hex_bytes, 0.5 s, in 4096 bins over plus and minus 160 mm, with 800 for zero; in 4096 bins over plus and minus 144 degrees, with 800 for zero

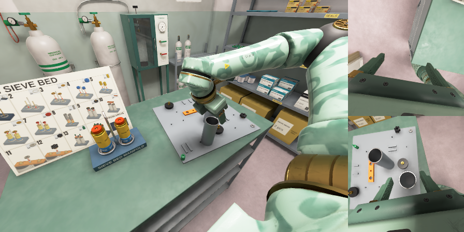R 146 296 359, 44 85 29, 55 0 -84, 72. L -515 228 -52, 0 100 0, 83 0 56, 110. Base. Head -34 40. Camera 460, 0 65 76, 100 0 0

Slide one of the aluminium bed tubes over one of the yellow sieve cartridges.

6DB8089CA80080080058F800800800800800800000800800800800800
